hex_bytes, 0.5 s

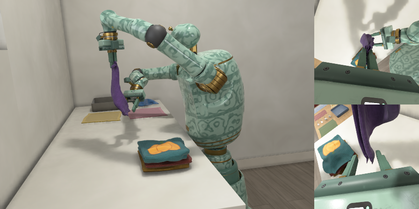R -162 303 1297, -27 55 -79, -93 8 36, 51. L -215 82 1296, 0 100 -1, 80 0 59, 5. Base. Camera 1282, -1 22 98, 100 6 0

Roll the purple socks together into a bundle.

80082680A800800800BFA800800800800800800FFB800800800
